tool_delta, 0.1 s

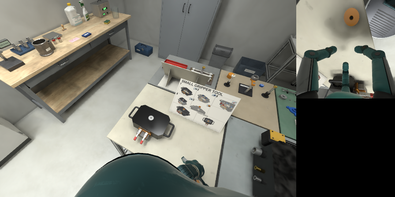R 245 839 129, 9 96 25, -99 11 -6, 54, tips 0 -35 152, 31 18 152, -31 18 153. Base. Head -12 52. Camera 913, 0 79 62, 100 0 0

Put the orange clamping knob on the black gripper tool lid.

R549477506494518504499t500499500i500501500m500500500 B500500500 E499501
